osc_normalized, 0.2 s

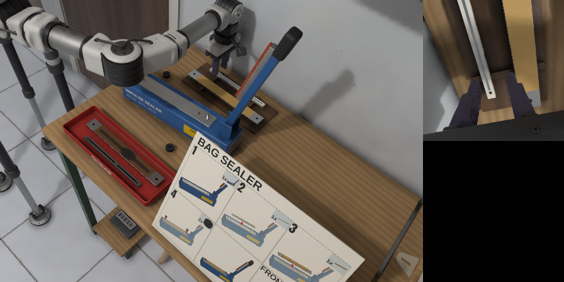R 670 392 870, -1 0 -100, -14 -99 0, 34. Base. Camera 1092 -437 1725, -26 53 -81, 83 55 9

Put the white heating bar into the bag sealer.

[0.010, 0.061, -0.022, 0.000, 0.000, 0.000, 0.38, 0.000, 0.000, 0.000]
